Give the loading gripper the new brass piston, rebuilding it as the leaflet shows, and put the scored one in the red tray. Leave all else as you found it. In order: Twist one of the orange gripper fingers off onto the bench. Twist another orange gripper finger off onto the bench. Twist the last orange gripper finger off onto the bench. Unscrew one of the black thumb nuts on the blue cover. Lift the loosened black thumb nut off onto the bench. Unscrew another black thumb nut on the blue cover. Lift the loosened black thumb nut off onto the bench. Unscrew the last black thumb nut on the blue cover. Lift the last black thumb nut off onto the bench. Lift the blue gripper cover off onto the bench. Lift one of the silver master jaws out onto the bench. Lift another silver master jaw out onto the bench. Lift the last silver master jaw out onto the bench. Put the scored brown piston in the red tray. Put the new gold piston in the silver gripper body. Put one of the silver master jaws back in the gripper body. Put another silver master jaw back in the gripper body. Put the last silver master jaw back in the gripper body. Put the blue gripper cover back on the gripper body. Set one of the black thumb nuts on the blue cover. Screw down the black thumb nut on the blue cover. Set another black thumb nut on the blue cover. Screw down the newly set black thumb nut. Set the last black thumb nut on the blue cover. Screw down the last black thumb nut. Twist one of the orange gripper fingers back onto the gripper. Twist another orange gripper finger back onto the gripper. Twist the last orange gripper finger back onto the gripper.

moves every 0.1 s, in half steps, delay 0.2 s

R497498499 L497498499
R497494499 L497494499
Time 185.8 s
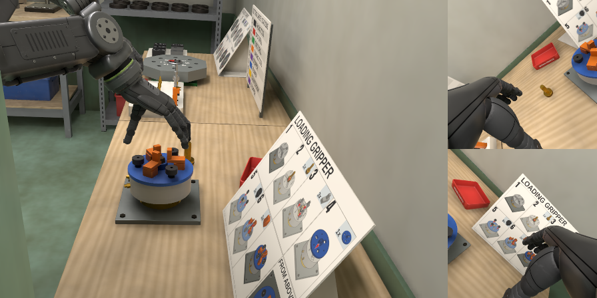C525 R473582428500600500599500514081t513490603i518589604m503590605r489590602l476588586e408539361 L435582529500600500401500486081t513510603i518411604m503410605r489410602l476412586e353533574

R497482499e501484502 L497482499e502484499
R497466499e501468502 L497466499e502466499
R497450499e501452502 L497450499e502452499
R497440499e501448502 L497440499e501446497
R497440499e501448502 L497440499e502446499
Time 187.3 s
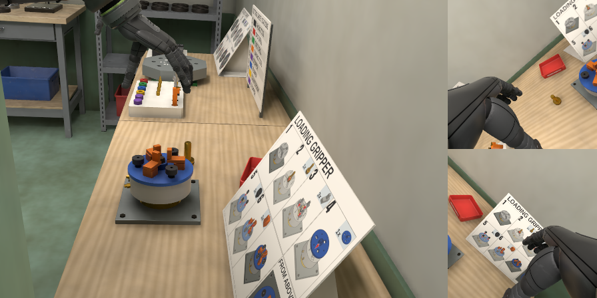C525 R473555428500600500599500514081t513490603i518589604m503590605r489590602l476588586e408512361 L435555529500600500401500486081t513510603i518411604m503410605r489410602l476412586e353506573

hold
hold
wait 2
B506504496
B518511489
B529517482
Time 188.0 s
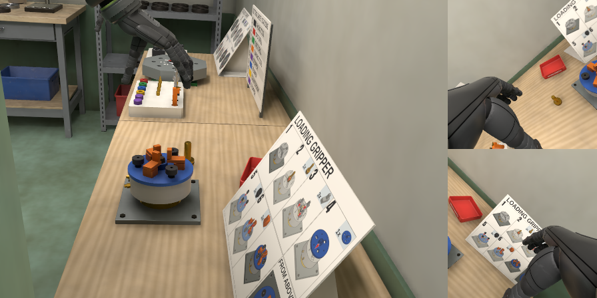C525 R473554428500600500599500514081t513490603i518589604m503590605r489590602l476588586e408511361 L435554529500600500401500486081t513510603i518411604m503410605r489410602l476412586e354505574

B533519479
B527516483
B515509491
hold
hold
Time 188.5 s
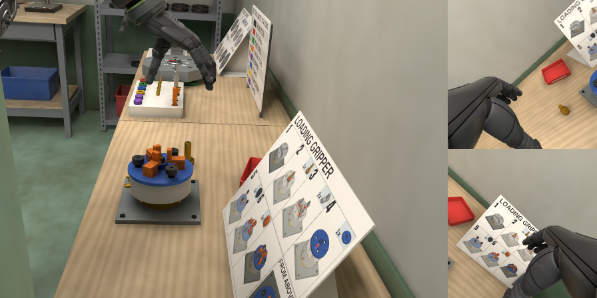C525 R486555431499600500600501508081t513490603i518589604m503590605r489590602l476588586e414511367 L454556534499600499400499492081t513510603i518411604m503410605r489410602l476412586e372505582

hold
hold
hold
R510504506
hold
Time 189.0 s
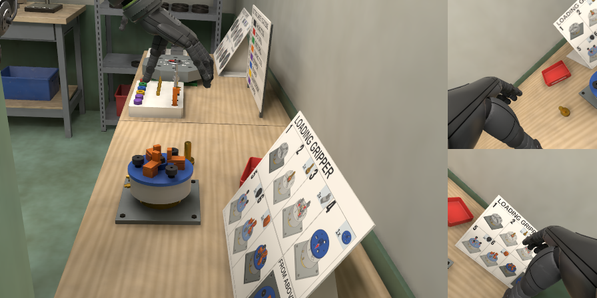C525 R483554429500600500600500508081t513490603i518589604m503590605r489590602l476588586e414511367 L451554532500600500400500492081t513510603i518411604m503410605r489410602l476412586e372505582

hold
hold
hold
hold
hold
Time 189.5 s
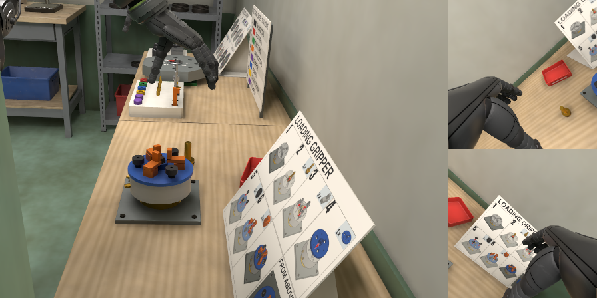C525 R483554429500600500600500508081t513490603i518589604m503590605r489590602l476588586e414511366 L451554532500600500400500492081t513510603i518411604m503410605r489410602l476412586e372505582

hold
Lr500506501l500501500
Li501500500m501500500r500528499l501515506
Li502500500r501552479l504541500
Lm502500500r502549457l506553479
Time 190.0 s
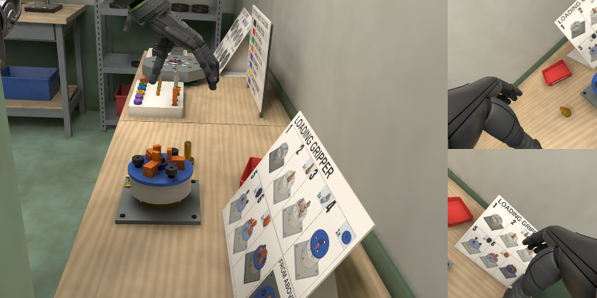C525 R484554430500600500600500508081t513490603i518589604m503590605r489590602l476588586e414511366 L452554532500600500400500492081t513510603i518411604m503410605r489411602l476412586e372505582

Lr500529459l504539462
Lr500505475l502516465
Lr501500493l500500483
Ll500499494
Lr501500498
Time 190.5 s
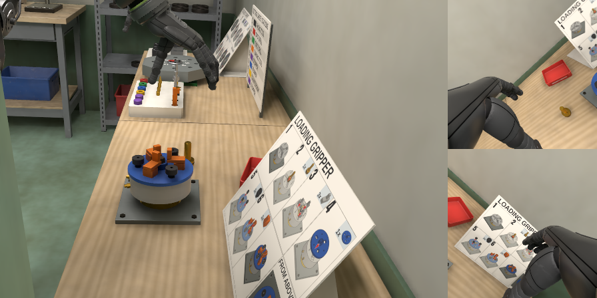C525 R484554430500600500600500508081t513490603i518589604m503590605r489590602l476588586e414511366 L452554532500600500400500492081t513511603i520411604m505410605r491466559l482468554e372505582

Rr500495501l500499500 Lr500500496l501500498
Ri501500500m501500500r500472498l501485506
Ri502500500m502500500r501448478l504459500 Lr500500498
Rr502452460l506447479
Rr501473458l504461462
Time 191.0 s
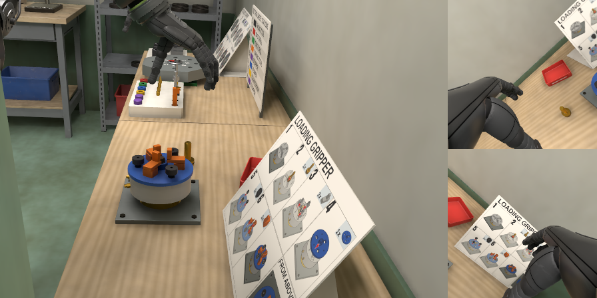C525 R484554430500600500600500508081t513490603i518589604m504590605r490573603l477580589e414511366 L452554532500600500400500492081t513511603i520411604m505410605r491467556l482467550e372505582

Rr501493476l502484465
Rr500499490l500500483
Rr500500496l500501494
R496500502r500500498l501500498
R492502511509502504500r500500498l500500498
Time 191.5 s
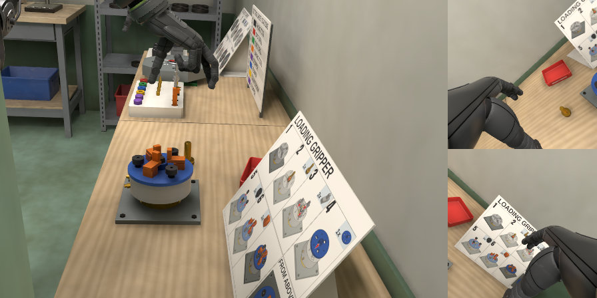C525 R484554430500600500600500508081t513489603i520589604m505590605r491534558l482533552e414511366 L452554532500600500400500492081t513511603i520411604m505410605r492466555l482467550e372505582

R484508529523504510500
R472514553544508520500r500500499l500500499e506516495
R458516579566514531500e506522490
R445510601589520544500e509530486
R434492616606530560500e511542483
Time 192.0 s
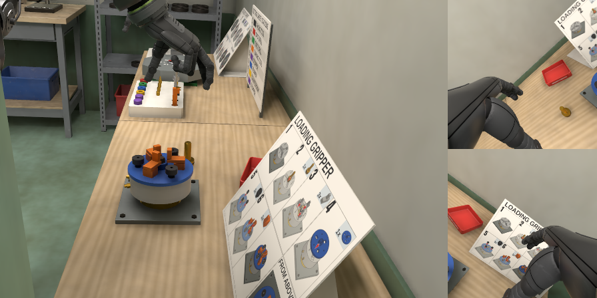C525 R481556436493598516600506505081t513489603i520589604m505590605r491534556l482533550e415513366 L452554532500600500400500492081t513511603i520411604m505410605r492466555l482467550e372505582

R430468620622542578500e509548479
R438438614633554599500e508554477
R454408594640564621500e505558475
R485390562644570641500e504566473
R518388522645574661500e499566471
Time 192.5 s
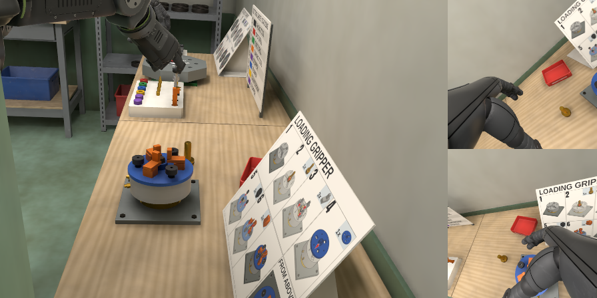C525 R467549463470541586584555503081t513489603i520589604m505590605r491534556l482533550e417520363 L452554532500600500400500492081t513511603i520411604m505410605r492466555l482467550e372505582

R556406477646578679500
R585446437643578691500
R597498406640578698500
R594556387635576700500
R573608380628578697500
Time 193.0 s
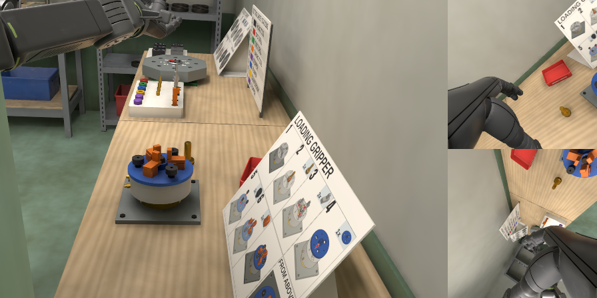C525 R480527461558445560492570571081t513489603i520589604m505590605r491534556l482533550e415536356 L452554532500600500400500492081t513511603i520411604m505410605r492466555l482467550e372505582

R540650386621578692500
R498674397607580681500e472548476
R459678413594580670500e473546478
R427668430576578654500
R406648446562574639500
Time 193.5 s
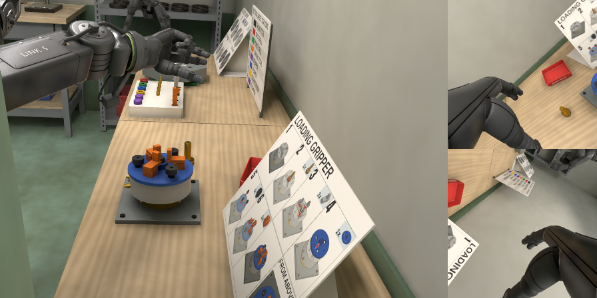C525 R490555437593536500507481598081t513489603i520589604m505590605r491534556l482533550e411545351 L452554532500600500400500492081t513511603i520411604m505410605r492466555l482467550e372505582

R396622457545568621500
R399596467532558603500e481520490
R408570476520546582500
R428548484512534561500
R451526489507522539500
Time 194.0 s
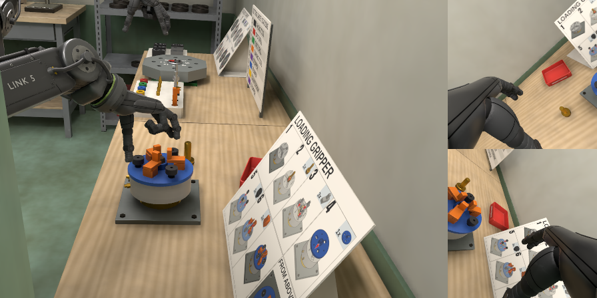C525 R469586426523597497572485567081t513489603i520589604m505590605r491534556l482533550e405550347 L452554532500600500400500492081t513511603i520411604m505410605r492466555l482467550e372505582

R475512495502512521500
hold
R496500500
hold
hold
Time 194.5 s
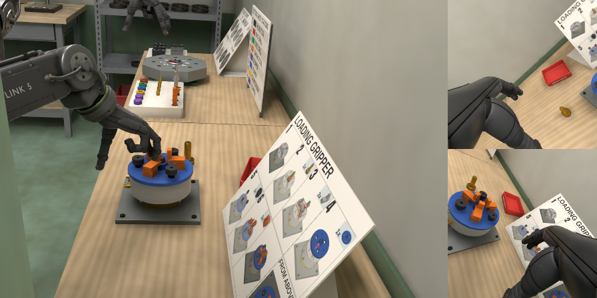C525 R461591425500600500583500556081t513489603i520589604m505590605r491534556l482533550e403552346 L452554532500600500400500492081t513511603i520411604m505410605r492466555l482467550e372505582

hold
hold
R496498500
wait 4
L497498504
L494498514500498500500
L492496531501494497500e480506508
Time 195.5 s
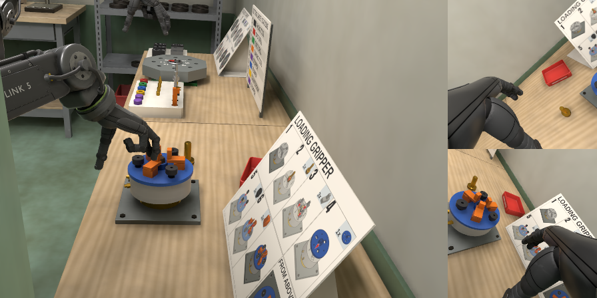C525 R460591425500600500582500557081t513489603i520589604m505590605r491534556l482533550e403552346 L452554532500600500400500492081t513511603i520411604m505410605r492466555l482467550e372505582

L488494549501492497500e465510511
L484494565500490496500e452516516
L479498576498488496500e444530523
L474502584498488496500e440540527
L469510584496490497500e439552530
